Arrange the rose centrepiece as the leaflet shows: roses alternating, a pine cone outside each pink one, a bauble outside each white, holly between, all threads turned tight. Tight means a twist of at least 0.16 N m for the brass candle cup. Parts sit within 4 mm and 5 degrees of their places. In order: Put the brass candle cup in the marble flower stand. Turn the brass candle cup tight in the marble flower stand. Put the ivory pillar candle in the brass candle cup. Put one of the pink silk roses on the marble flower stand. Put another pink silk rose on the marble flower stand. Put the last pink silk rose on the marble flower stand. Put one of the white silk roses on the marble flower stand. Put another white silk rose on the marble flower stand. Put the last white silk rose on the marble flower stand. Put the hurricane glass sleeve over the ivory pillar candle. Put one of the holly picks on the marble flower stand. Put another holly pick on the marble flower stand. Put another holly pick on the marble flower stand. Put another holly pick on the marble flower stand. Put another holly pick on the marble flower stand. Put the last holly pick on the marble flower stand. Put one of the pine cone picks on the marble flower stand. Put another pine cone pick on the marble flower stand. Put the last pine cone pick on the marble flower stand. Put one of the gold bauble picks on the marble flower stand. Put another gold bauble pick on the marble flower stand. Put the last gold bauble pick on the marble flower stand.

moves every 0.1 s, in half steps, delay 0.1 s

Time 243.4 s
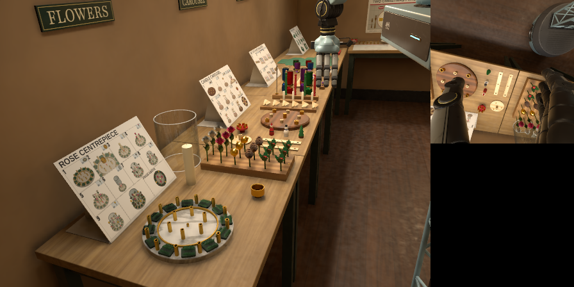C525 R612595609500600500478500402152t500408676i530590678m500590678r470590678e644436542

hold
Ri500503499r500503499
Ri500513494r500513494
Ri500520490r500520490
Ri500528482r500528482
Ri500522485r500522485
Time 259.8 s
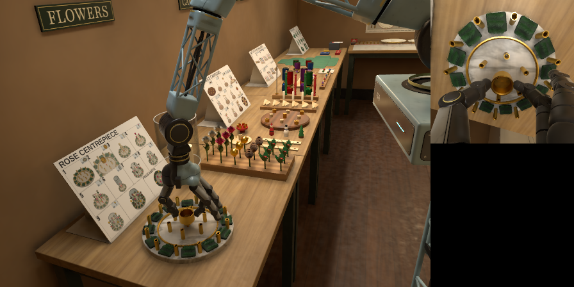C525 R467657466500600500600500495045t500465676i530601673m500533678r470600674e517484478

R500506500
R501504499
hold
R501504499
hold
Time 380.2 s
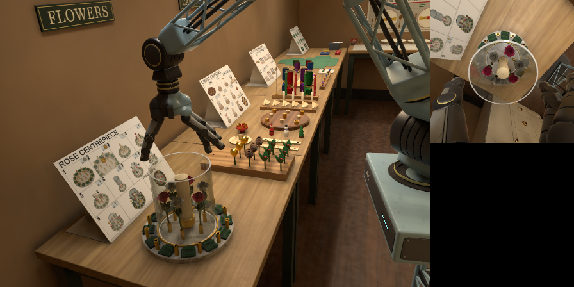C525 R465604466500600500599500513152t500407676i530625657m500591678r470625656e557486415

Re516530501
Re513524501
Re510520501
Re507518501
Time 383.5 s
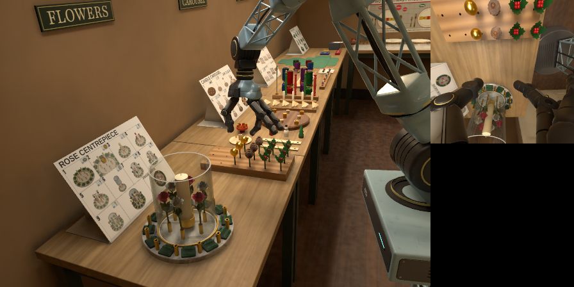C525 R521618533492599486585500448057t500450676i530625657m500531678r470625656e563494447

R583528567496530504500t500512500m500494500
R583528564496528504500t500512500m500494500
R584528563496528504500t500512500
R587530563496528504500t500512500
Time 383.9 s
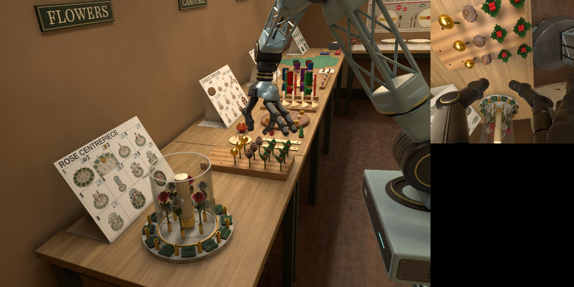C525 R536623544486598485575500433039t500461676i530625657m500523678r470625656e563495455

R588528561496528504500t500512500
R588530558496530504500t500503499i500499501m500495498r500499501
R588532558496530504500t500509497i500496503m500483494r500494505
R587532557497528506500t500502500i500500501m500501500r500500501
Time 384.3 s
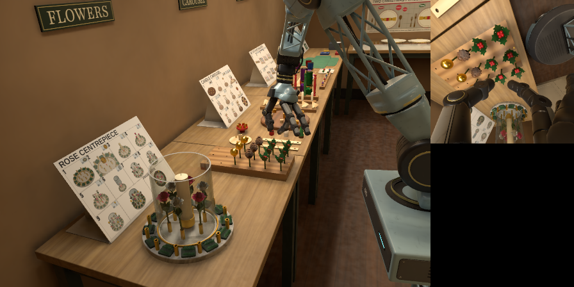C525 R553629557480597485559500419024t500472676i530624657m500519678r470625657e563499468

R587536557499526504500t500501500m500501501
R585538556499524504500t500507499i500498502m500496499r500498502e502532571
R578544551499520504500t500502501i500501500m500505501r500502499
R568550545500516503500
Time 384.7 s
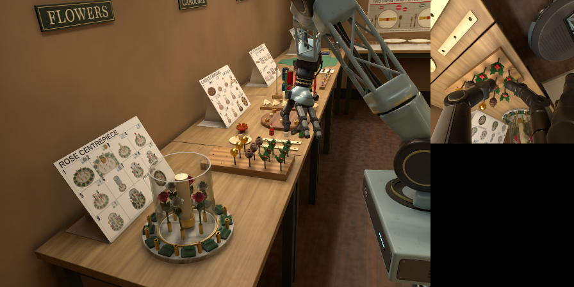C525 R572637569473596487543500410013t500477675i530622659m500513676r470622659e564506486

R543562527501512501500
R514570511500508500500
R483572495500504500500
R467564488
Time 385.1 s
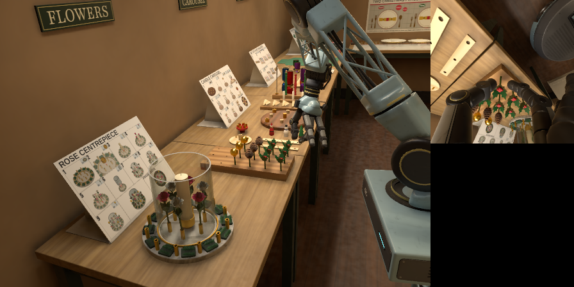C525 R576651573472595488537499407022t500476676i530625657m500521678r470624657e563514496

R463548484
R468532487
R477524489
R480520492
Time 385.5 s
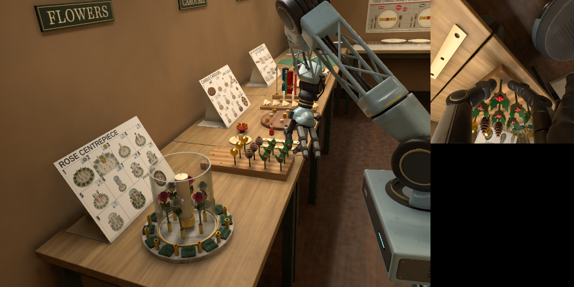C525 R570658571472595489537500407022t500476676i530625657m500521678r470624657e560516497

R483516492
R487510496
R493506496
R496504499
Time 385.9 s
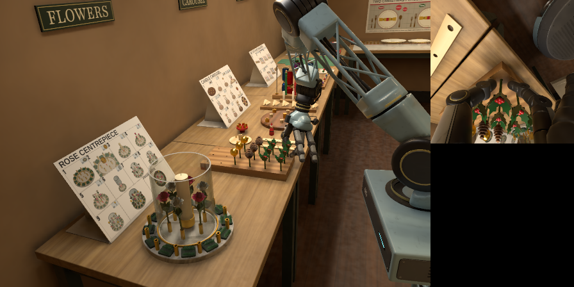C525 R567661569472595489537500407022t500476676i530625657m500521678r470624657e558518496

hold
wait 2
R496500499t500504500m500497501
R493498502t500505500m500496501
Rt500505500m500495500
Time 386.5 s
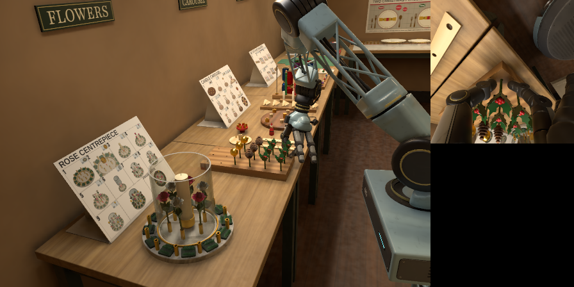C525 R567662569472595489537500407021t500477676i530625657m500521678r470624657e557518496

R497500500t500505500m500494500
Rt500505500m500494500
Rt500505500m500494500
Rt500505500m500494500
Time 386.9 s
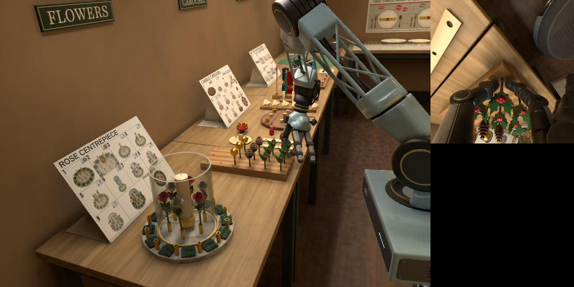C525 R566662569472595489537500407007t500483676i530625657m500514679r470624657e557518496

Rt500505500m500494500
Rt500501500m500498499
Rt500502499i500497503m500496498r500497502
Ri500495504r500496504
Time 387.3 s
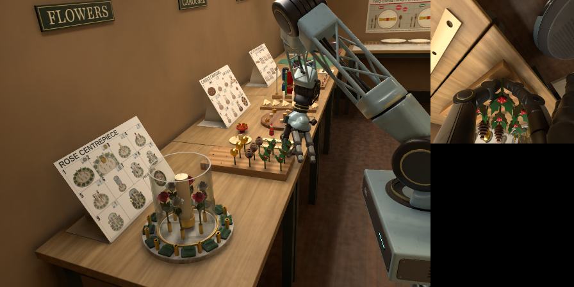C525 R566661569472595489537500407002t500486677i530625657m500511679r470624657e557518496

R500498500i500494505r500495505
R500484500i500494505r500495504
R500466500r500498502
R500440500
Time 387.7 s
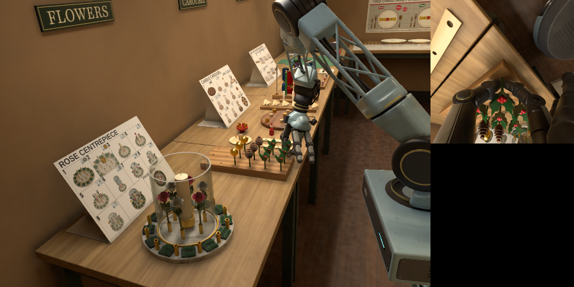C525 R566660569472595489537500407002t500486676i530618662m500511679r470617664e558516495

R499422499
R487410490500496500500
R471406481500490500500e511456439
R448416468500482500500
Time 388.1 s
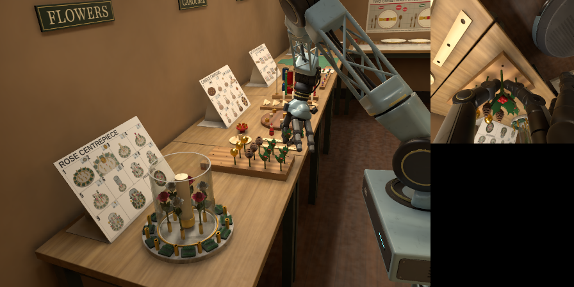C525 R564644568472595489538501408002t500486676i530617664m500511679r470619662e561507485

R431430457499476499500
R419450449497468500500
R415464447499464501500
R415476447499462501500
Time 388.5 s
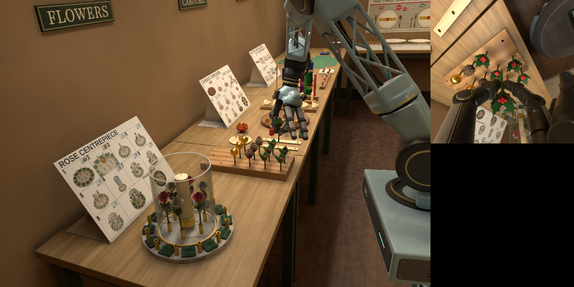C525 R553632561474595485552500414002t500486676i530617664m500511679r470619662e562502475

R415482447500460500500
R414490446499460499500
R414494446500460500500
R415498444499462501500
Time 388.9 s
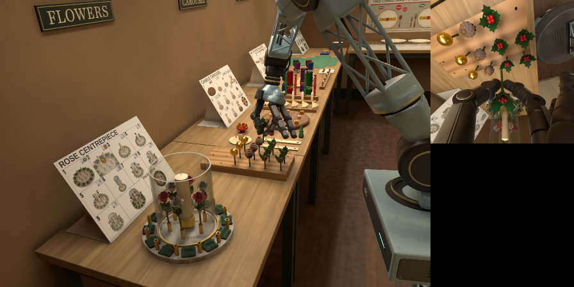C525 R536628550479595478573500432002t500486676i530617664m500511679r470619662e560500467

R415500444499462501500
R415504444499462501500
R411506446499462501500
R415506444500462500500
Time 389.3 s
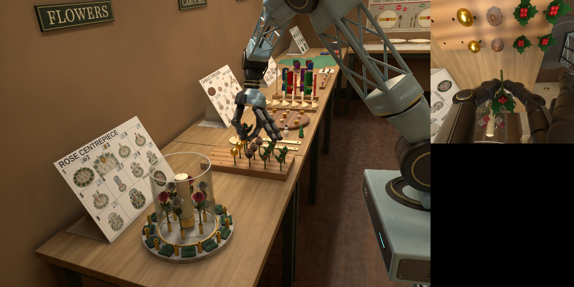C525 R519628538486595473589500454002t500486676i530617664m500511679r470619662e556501462

R414506446500462500500
R414508446500460500500
R415510444499462501500
R415510444499462501500
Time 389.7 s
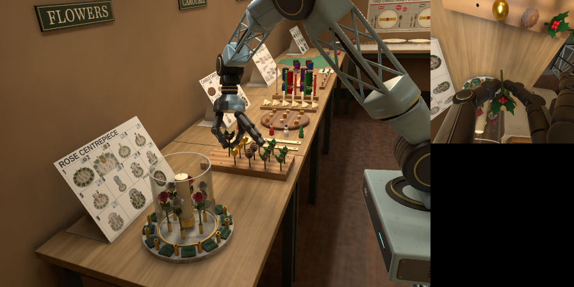C525 R502629527494595470598500479002t500486676i530617664m500511679r470619662e550505458

R413510443499462501500
R412510445500462500500
R413512443500462500500
R412512442500464503500
